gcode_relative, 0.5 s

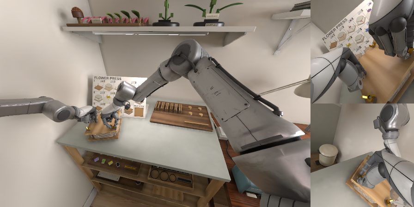R 647 80 97, 0 -1 -100, 1 100 -1, 3, tips 16 36 134, 17 64 135, 6 47 80, -11 43 71. L 734 183 84, 16 -9 -98, -86 47 -18, 0, tips 22 -47 87, 19 -48 133, 6 -47 80, -11 -43 71. Base. Head -17 34. Camera 139 -24 559, 79 -24 -56, -29 -96 0

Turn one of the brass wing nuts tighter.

T1 G91 G1 X0.7 Y0.4 Z-1.0 A0.3 B0.0 C-10.4 S3.5
T1 M100 (index) -0.9 1.1 0.0
T2 G91 G1 X0.2 Y0.0 Z-0.5
T2 M100 (index) -0.5 -3.5 1.9
